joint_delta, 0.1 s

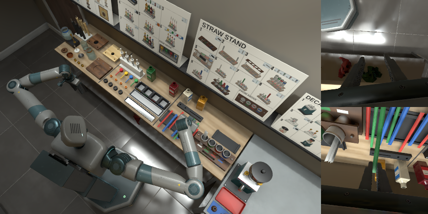R joints 121 84 -104 125 -105 80 -127, 555 -495 184, 57 -11 -82, 20 98 1, 11. L joints 102 80 -93 128 -83 96 -131, 422 426 85, 0 0 -100, 0 100 0, 55. Torso joints 551. Base. Camera -37 -578 1488, 40 22 -89, 46 -89 -2

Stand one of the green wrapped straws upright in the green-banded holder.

R547672543571411432409489 L500499500500500501500500 B500500500
